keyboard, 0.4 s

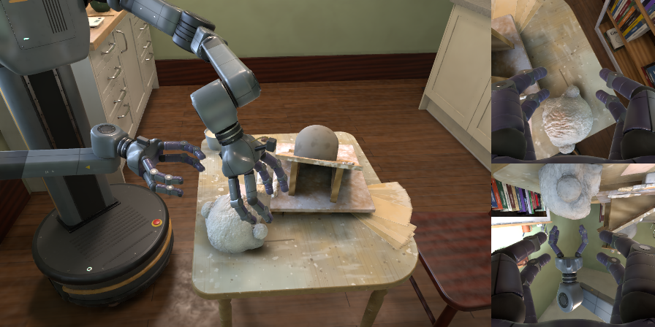R -151 558 694, 91 14 -40, 40 0 92, 89, tips 22 -54 176, 22 54 176, -22 54 176, -22 -54 176. L 51 555 583, 46 87 -21, -41 0 -91, 90, tips 22 54 176, 22 -55 176, -22 -55 176, -22 54 176. Camera 1415, 0 60 80, 100 0 0

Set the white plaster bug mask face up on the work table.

R> a2 r20 w1 L> r21 x1
